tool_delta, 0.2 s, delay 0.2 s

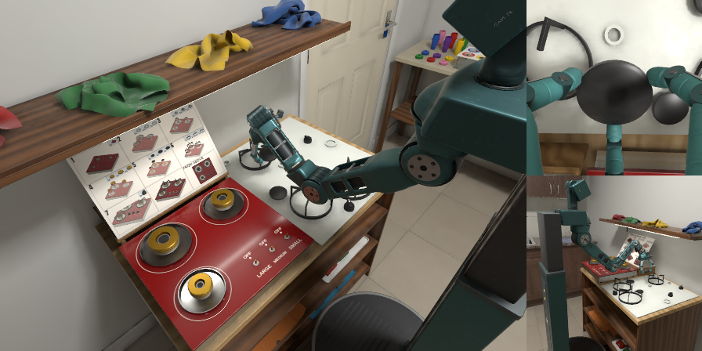R -20 714 916, 15 97 19, 24 15 -96, 72, tips 0 -44 152, 39 22 152, -38 22 152. Base. Camera 834, -4 67 74, 100 6 0

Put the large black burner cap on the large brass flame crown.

R418533456505499479485t500510498i487493497m513493497 B500500500
